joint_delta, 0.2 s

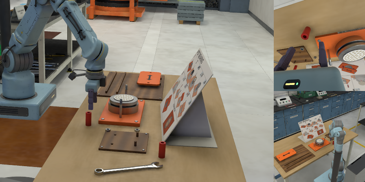R joints 39 33 2 99 -16 56 -52, 469 -320 82, 1 0 -100, 0 100 0, 72. Torso joints 459. Base. Camera 743 -1928 641, -7 95 -30, 100 8 4

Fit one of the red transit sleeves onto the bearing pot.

R532512498485499503466500
